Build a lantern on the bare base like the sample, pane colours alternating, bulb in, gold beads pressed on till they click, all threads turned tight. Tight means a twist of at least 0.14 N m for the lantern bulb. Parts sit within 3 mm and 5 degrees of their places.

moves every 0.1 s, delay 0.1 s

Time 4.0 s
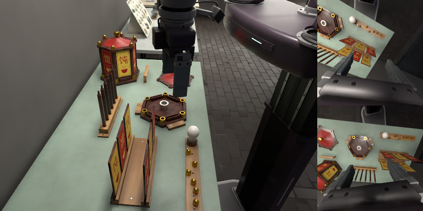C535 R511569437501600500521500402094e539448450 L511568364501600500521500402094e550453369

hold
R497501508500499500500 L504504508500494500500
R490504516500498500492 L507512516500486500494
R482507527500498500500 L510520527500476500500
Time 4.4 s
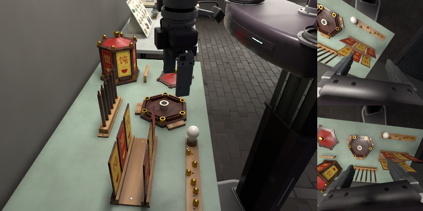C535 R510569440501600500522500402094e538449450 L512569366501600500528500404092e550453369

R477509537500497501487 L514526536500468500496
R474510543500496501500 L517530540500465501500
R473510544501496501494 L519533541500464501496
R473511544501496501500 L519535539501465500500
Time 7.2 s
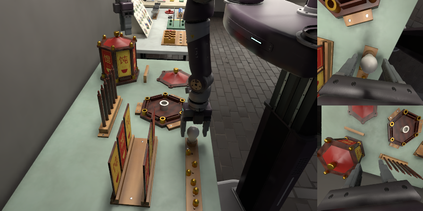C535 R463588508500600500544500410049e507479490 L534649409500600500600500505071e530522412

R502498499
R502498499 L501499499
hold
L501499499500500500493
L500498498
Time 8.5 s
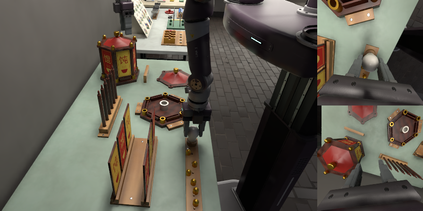C535 R463588508500600500544500410049e508479490 L534649408500600500600500505044e530522411

L501484500500500500497
L500473503
L498466507
L492470520
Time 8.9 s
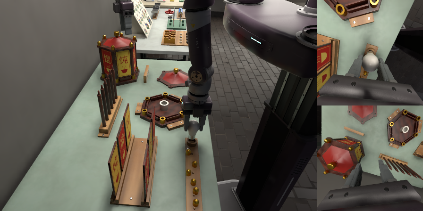C535 R463588508500600500544500410049e507479490 L533640409499600500600501505044e530515411

L486480534
L481490543500500499500
L480496545
L479498545
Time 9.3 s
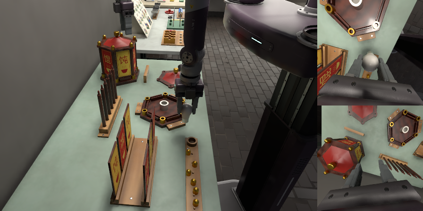C535 R463588508500600500544500410049e507479490 L526633424500600500600500505044e533506417

L479498545
L480498545
L480498545
L481500543
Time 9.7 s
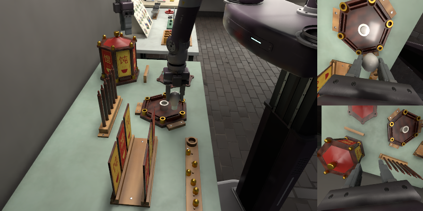C535 R463588508500600500544500410049e508479490 L515633444500600499600500505044e536510425

L482502540
L487505529
L492508517
L497507507
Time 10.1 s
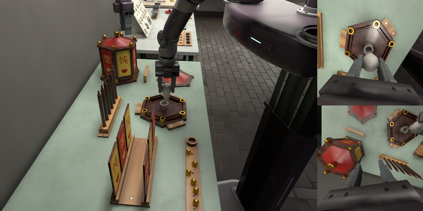C535 R463588508500600500544500410049e508479490 L508635459501600499600500505044e538521429

hold
hold
hold
L500501498
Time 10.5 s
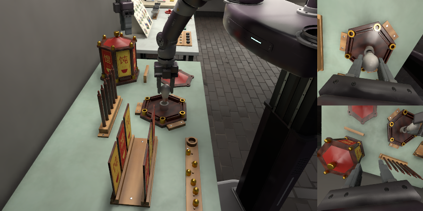C535 R463588507500600500544500410049e508479490 L507636460500600499600500505044e538524429

L498504498
L498507498
L500509498
L501509499
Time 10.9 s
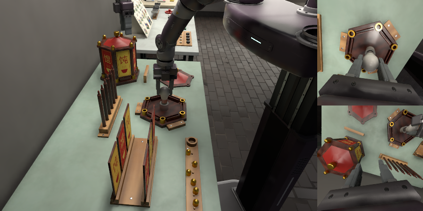C535 R463588508500600500544500410049e508479490 L506639459500600499600500505044e538527429

L501507500501502501500
L502504499501513501500
L501500499500527500500
L501500499500542500500
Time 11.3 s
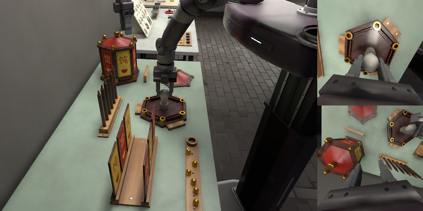C535 R463588507500600500544500410049e508479490 L506642459500600500600500491044e538530428

L501500499500553500500
L501500499500557500500
L501501499500558501500
L501501499500559501500
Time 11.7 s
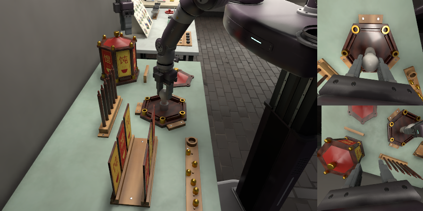C535 R463588508500600500544500410049e507479490 L506642459500600500565500424044e538530428

L501501499500559500500
L501501499500558500500
L501501499500558501500
L501501499500558501500
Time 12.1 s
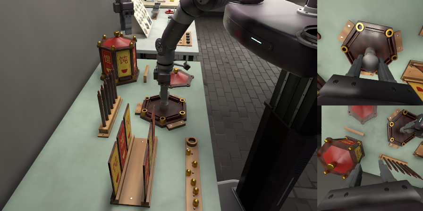C535 R463588508500600500544500410049e507479490 L506642459500600500483500401044e538531428

L501501499500559500500
L501501499500558500500
L501501499500558501500
L501501499500559501500
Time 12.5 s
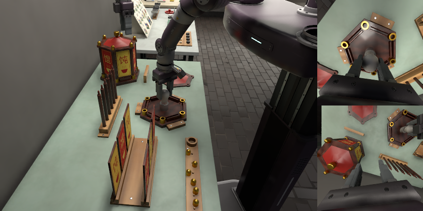C535 R463588508500600500544500410049e507479490 L506642459500600500413500450044e538531428

L501501499500558501500
L501501499500558501500
L501501499500559501500
L501501499500558501500
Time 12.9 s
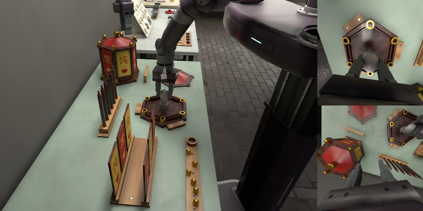C535 R463588508500600500544500410049e507479490 L506642459501600500406501535044e538531428

L501501499500558501500
L501501499500558501500
L501501499501557501500
L501501499501548501500
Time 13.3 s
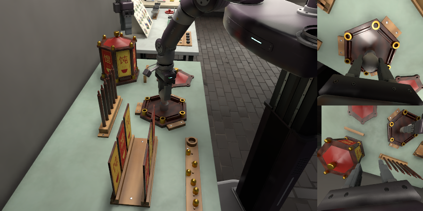C535 R463588508500600500544500410049e507479490 L506642459501600499466501594044e538531428

L501501499500535501500
L501501499500520501500
hold
hold
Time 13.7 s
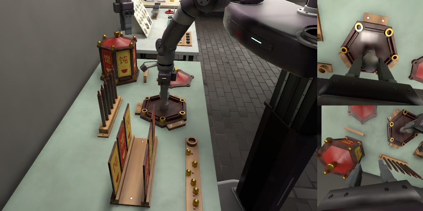C535 R463588508500600500544500410049e507479490 L506642459500600500510500600044e538531428

L501500499500500500509
hold
L501500499500497500500
L501499499500486500500
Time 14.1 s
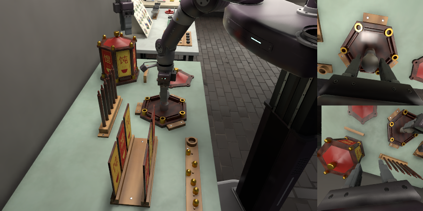C535 R463588508500600500544500410049e507479490 L506643459500600499510501600053e538532428

L501498499501473500500
L502498499501458501500
L502499499500448500500
L501499499500443500500
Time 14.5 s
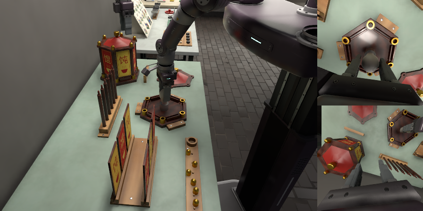C535 R463588508500600500544500410049e508479490 L506643459500600500462500592053e538531428

L501499499500442500500
L501498499500442500500
L501499499500442500500
L501499499500442500500
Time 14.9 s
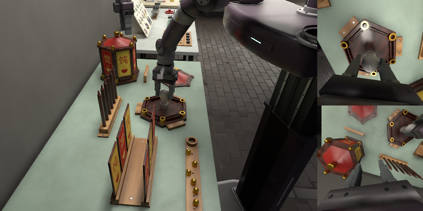C535 R463588508500600500544500410049e508479490 L506642459500600500405500530053e538531428

L501499499500442500500
L501499499500442500500
L502499499501442500500
L502499499501442500500
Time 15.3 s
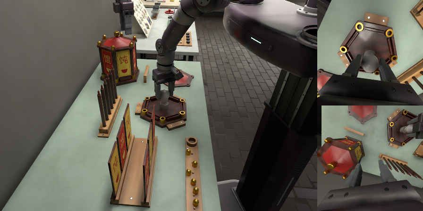C535 R463588508500600500544500410049e508479490 L506643459500600499416499446053e538532428

L501499499500442500500
L501499499500442499500
L501499499501442500500
L501499499500442500500
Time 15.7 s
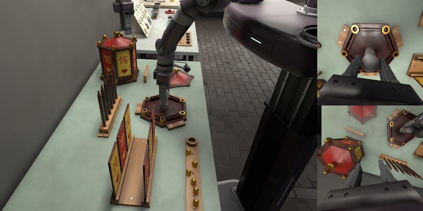C535 R463588508500600500544500410049e508479490 L506643459500600500488500401053e538532428

L502499499500442500500
L502499499500442500500
L501499499500442500500
L501499500501443500500
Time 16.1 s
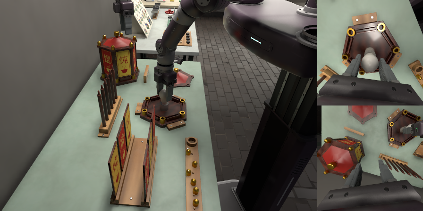C535 R463588508500600500544500410049e508479490 L506643459500600499568499427053e538532428

L501499499501444500500
L501498499500453500500
L501498499500465500489
L502499499500481500500
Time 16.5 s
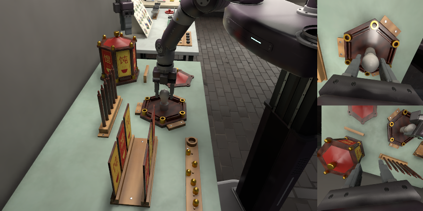C535 R463588508500600500544500410049e508479490 L506642459500600500600500494048e538532428

L501499499500496500497
L501500499500513500500
L501500499500527500500
L501500499500542501500
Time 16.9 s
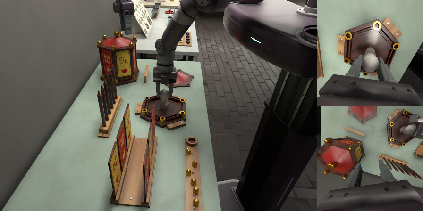C535 R463588508500600500544500410049e508479490 L506642459500600500600500491044e538532428

L501500499500553501500
L501500499500558500500
L501500499500558500500
L501500499500558501500
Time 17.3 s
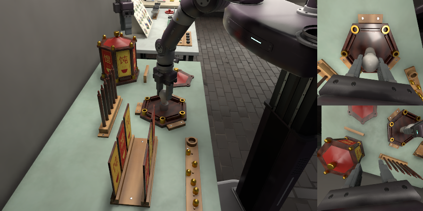C535 R463588508500600500544500410049e507479490 L506643459500600500564500423044e538532428

L501500499500558501500
L501500499500558500500
L501500499500558500500
L502500499500558501500
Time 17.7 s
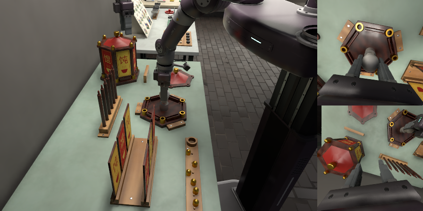C535 R463588508500600500544500410049e508479490 L506643459500600500482500402044e538532428

L501500499500558501500
L501500499500558500500
L501500499500558500500
L501500499500558500500
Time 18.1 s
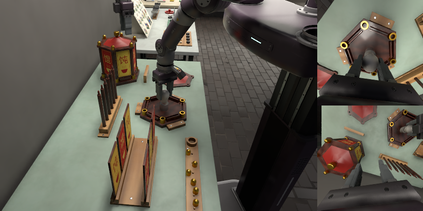C535 R463588508500600500544500410049e508479490 L506643459500600500413500451044e538532428

L501500499500558500500
L501500499500558501500
L501500499500558501500
L501500499500558500500
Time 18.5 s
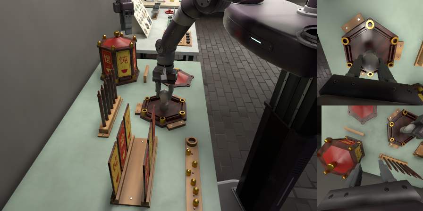C535 R463588508500600500544500410049e508479490 L506643459500600500406500535044e538532428

L501500499500558501500
L501500499500558501500
Re499501501 L501500499500556500500e498500502
L501500499500547500500
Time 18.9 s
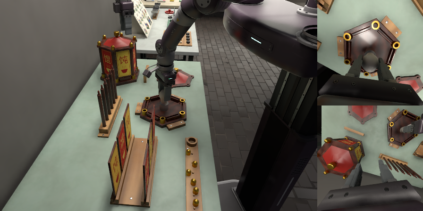C535 R463588508500600500544500410049e508479490 L506643459500600500467500594044e539533427

L501500499500535501500
L501500499500519501500
L501500499500506500500
L501500499500501500500
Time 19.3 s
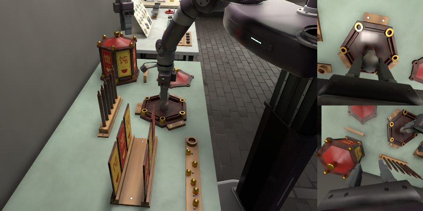C535 R463588508500600500544500410049e507479490 L506643459500600500509500600044e538532428

hold
L501500499500500500509
hold
hold
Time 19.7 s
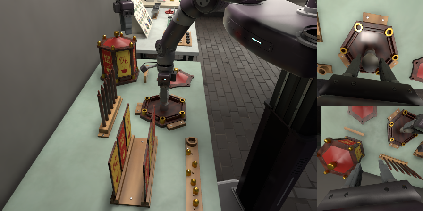C535 R463588508500600500544500410049e507479490 L506643459500600499510500599053e538532428

hold
L502499499500497500500
L502499499500486500500
L501499499500473500500
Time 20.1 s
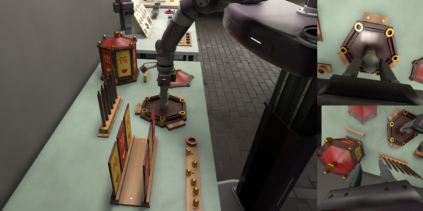C535 R463588508500600500544500410049e507478490 L506643459500600499506501600053e538532428

L501498499500458501500
L501499499500448501500
L501499499501443500500
L501499499501442500500
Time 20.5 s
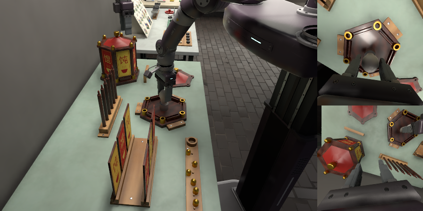C535 R463588508500600500544500410049e507478490 L506643459500600499443500582053e538532428

L501498499500442500500
L501499499500442500500
L501499499500442500500
L502499499500442500500
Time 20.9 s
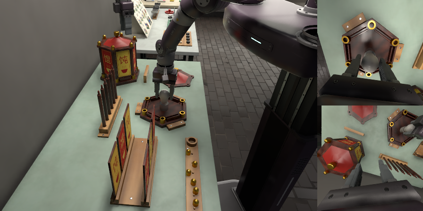C535 R463588508500600500544500410049e507478490 L506643459500600500400500508053e538532428

L502499499500442500500
L501499499501442500500
L501499499501443500500
L501499499500443500500
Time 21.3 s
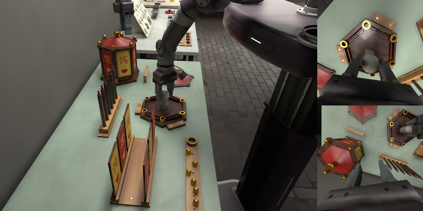C535 R463588508500600500544500410049e507478490 L506643459499600500430500429053e538532428

L502499499500442499500
L501499499501442500500
L501499499500442500500
L501499499500442500500
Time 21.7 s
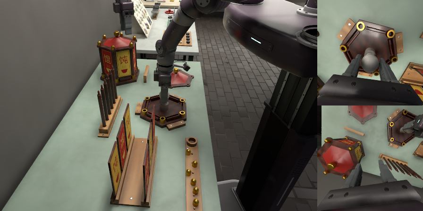C535 R463588508500600500544500410049e507478490 L506643459500600500509500400053e538532428

L501499500500442500500
L502498499501442500500
L502499499501442500500
L501499499500444500500
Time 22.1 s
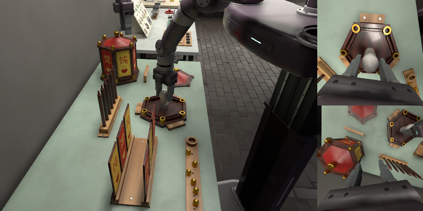C535 R463588508500600500544500410049e507478490 L506643459500600500582500443053e538532428

L501499499500453500500
L501499499500465500489
L501499499500480500500
hold
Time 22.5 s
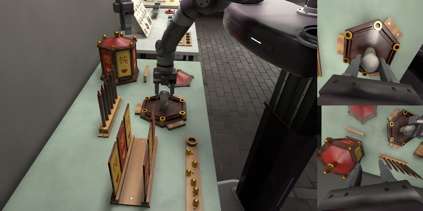C535 R463588508500600500544500410049e507478490 L506643459500600500600500503053e538532428

hold
hold
L501499499500500500496
L501499499500502500500
L501499499500514500500
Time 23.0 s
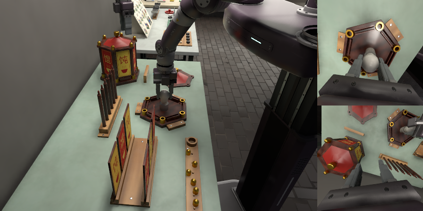C535 R463588508500600500544500410049e507479490 L506643459500600500600500505044e538532428

L501499499500528500500
L501499499500542500500
L501499499500552501500
L502499499500557501500
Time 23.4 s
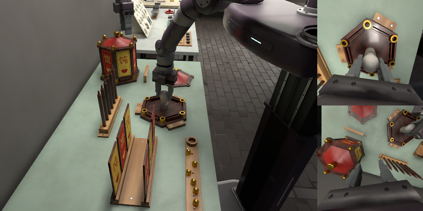C535 R463588508500600500544500410049e507479490 L506643459500600500590500457044e538533428

L502499499500558500500
L502499499500558500500
L502499499500558500500
L502499499500558500500
